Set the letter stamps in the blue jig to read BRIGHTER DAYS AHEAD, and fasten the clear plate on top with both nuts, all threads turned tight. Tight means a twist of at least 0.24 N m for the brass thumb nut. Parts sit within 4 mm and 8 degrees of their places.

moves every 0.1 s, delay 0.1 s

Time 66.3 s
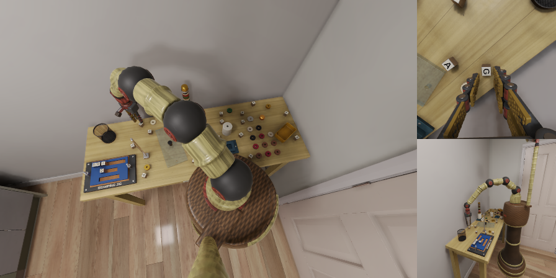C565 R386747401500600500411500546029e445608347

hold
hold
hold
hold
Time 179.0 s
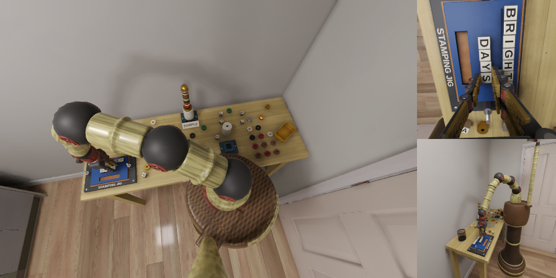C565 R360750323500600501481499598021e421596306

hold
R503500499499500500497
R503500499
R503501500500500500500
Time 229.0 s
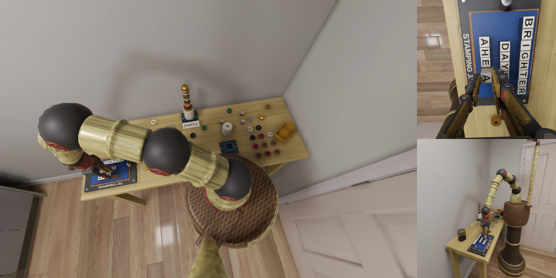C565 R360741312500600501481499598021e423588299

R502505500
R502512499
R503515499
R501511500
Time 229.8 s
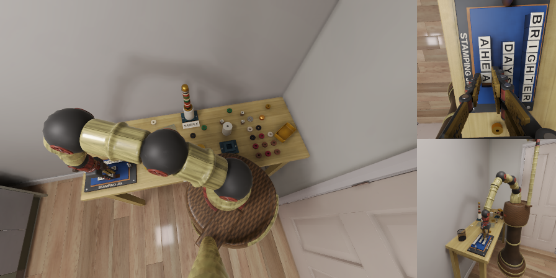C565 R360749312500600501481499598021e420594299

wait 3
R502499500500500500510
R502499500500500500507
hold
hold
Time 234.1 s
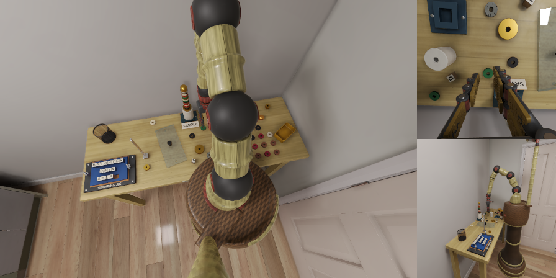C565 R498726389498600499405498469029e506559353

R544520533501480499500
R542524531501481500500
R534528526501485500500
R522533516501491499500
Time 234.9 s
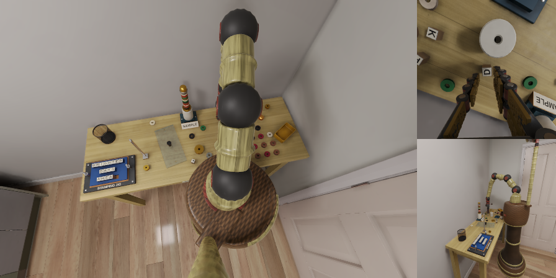C565 R522747407499600499422499437029e521581369

hold
hold
hold
hold
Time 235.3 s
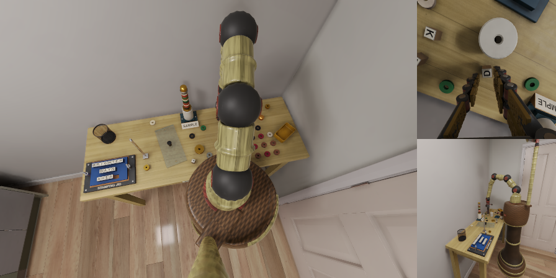C565 R522748407499600499422499438029e521581370

hold
R499498498
R499498497
hold
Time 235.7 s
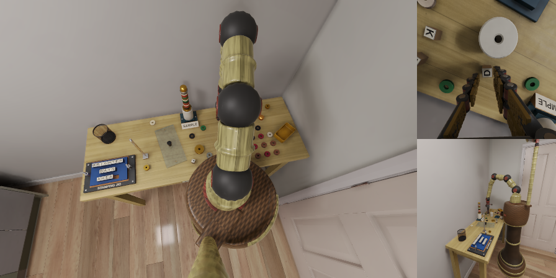C565 R521748407500600499422499438029e521581369

hold
hold
R500504499e500506508
R500509499
R500513498
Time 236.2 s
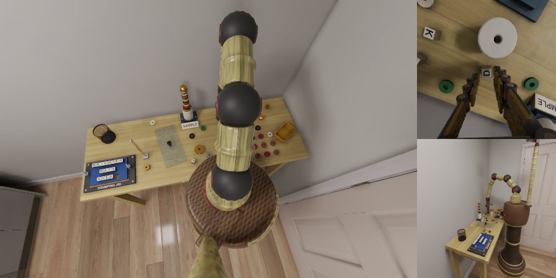C565 R521749407499600500422499438029e521583372

R500512499
R500510498
R500507498
hold
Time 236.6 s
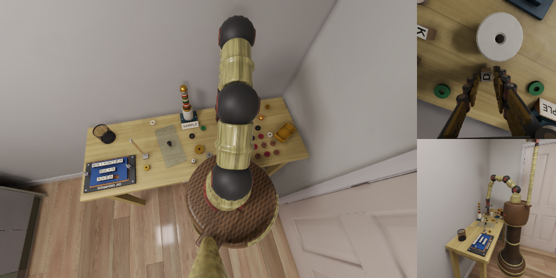C565 R521754407499600499422499438029e521586373

hold
hold
R500499498500499500485
hold
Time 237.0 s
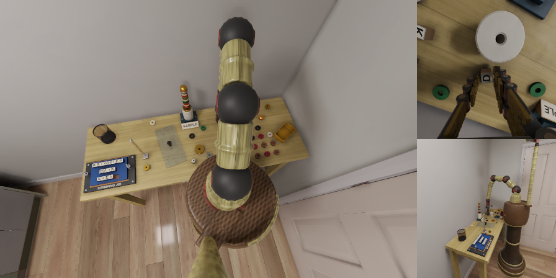C565 R521756407500600499422499437029e521587374

R500498499
hold
hold
hold
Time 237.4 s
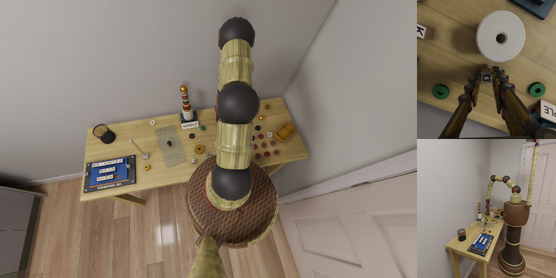C565 R521756407500600499422499437022e521587373

hold
hold
hold
hold
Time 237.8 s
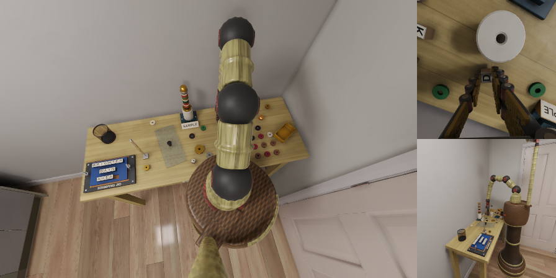C565 R521756407500600499422499437022e521587373

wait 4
R501498498
hold
hold
R500498498
hold
R500497498
R500491499
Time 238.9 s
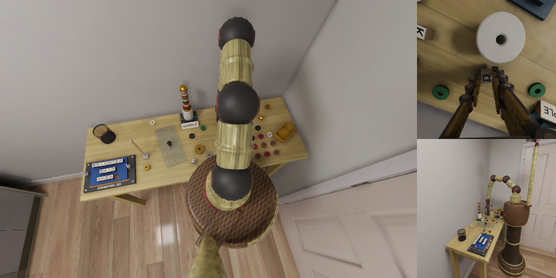C565 R521756406500600499422499437021e521587373

R499482498
R493468494
R484458487
R472459478500498500500
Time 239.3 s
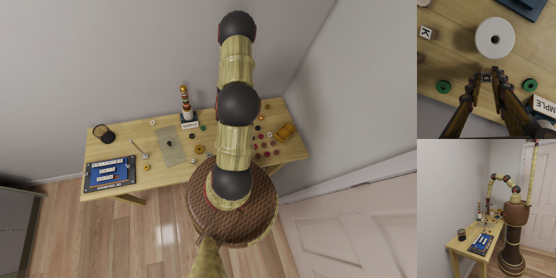C565 R518745404500600500422500437021e518577367

R462466471500495500500
R457473467499492500500
R456475468499490501500
R456478467499489501500
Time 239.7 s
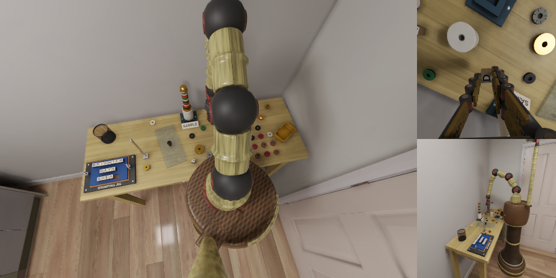C565 R502733393500600500429500429021e507565358

R455480467499489501500
R454483465499489501500
R453485465500489501500
R453487465500489501500
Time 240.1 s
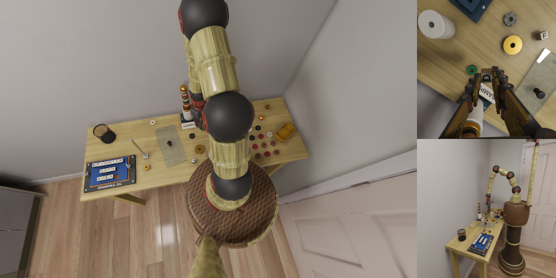C565 R483726379500600500441500419021e494558348

R452489465499489501500
R452492465499489501500
R451493465499489501500
R452494464499488500500
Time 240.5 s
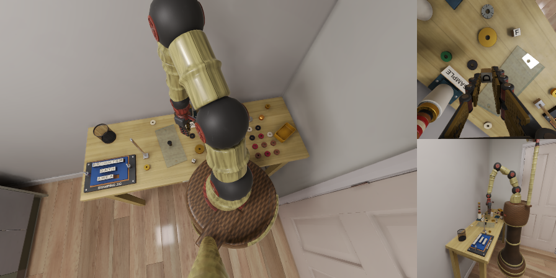C565 R464722366500600500454500411021e481554338

R451494465500488501500
R451495465500489501500
R451495465499489501500
R451495466499489501500
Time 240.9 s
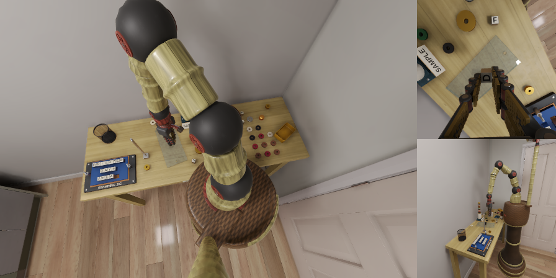C565 R444721352501600500469500405021e469553327

R451494466499489501500
R452495466499489501500
R452495467499489501500
R451497467499488501500
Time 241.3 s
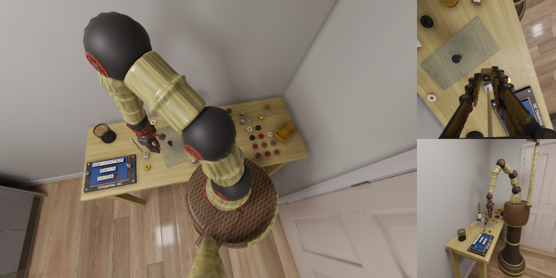C565 R424719338501600500484500401021e459554316

R450499469499488501500
R449502470499489501500
R449504472499489501500
R448507474499489501500
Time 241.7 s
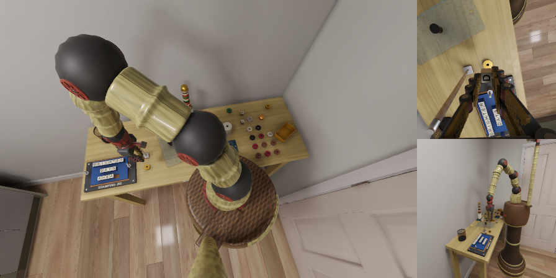C565 R406719327501600500498500400021e451557310

R447510476499489501500
R447513478500489501500
R448516480500490502500
R449520483500493502500
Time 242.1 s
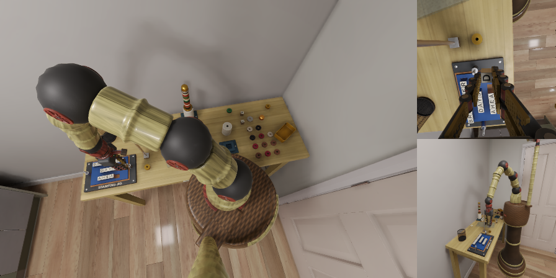C565 R382725316501600500516500401021e437568302

R452524486499496501500
R464528491
R477530495
R491526498
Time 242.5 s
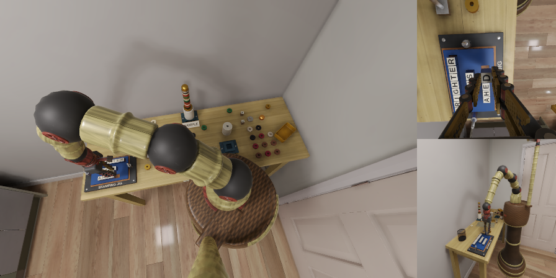C565 R367737312501600499519499402021e427582300

R498517500
R502507501
hold
hold
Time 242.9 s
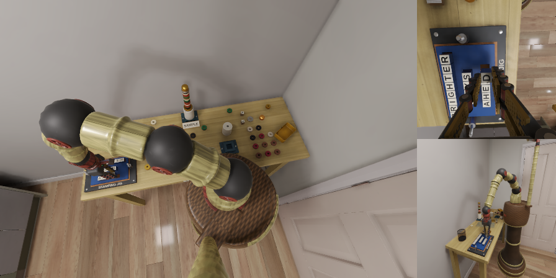C565 R365742312500600499519499402021e425586300

R501498500
hold
hold
R502498501
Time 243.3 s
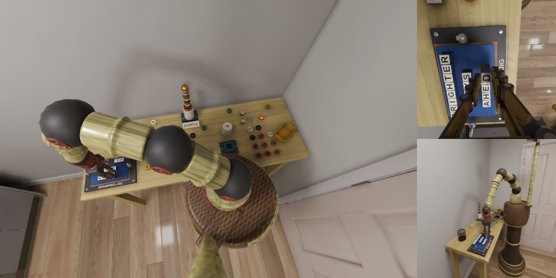C565 R365742312500600499519499402021e425586300

R503498502
hold
hold
hold
